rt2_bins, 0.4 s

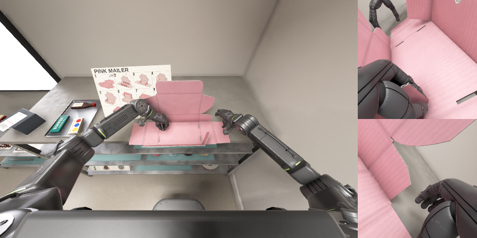R 547 -239 902, 28 0 -96, 90 33 27, 66, tips 12 -1 104, 18 79 105, 4 78 105, -10 79 102, -23 78 90. L 507 91 874, -11 -2 -99, -15 99 0, 0, tips 12 -32 103, 17 -43 104, 4 -41 103, -10 -42 101, -23 -44 91. Base. Head 0 52. Camera 124 0 1452, 62 0 -78, 0 -100 0

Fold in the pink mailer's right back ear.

0 130 142 130 128 129 131 44 128 128 128 128 128 128 128 128 128 128 128 128 128 128 128 128 128 128 128 128 128 255 128 128 128 128 128 128 128 128 128 128 128 128 128 128 128 128 128 128 128 128
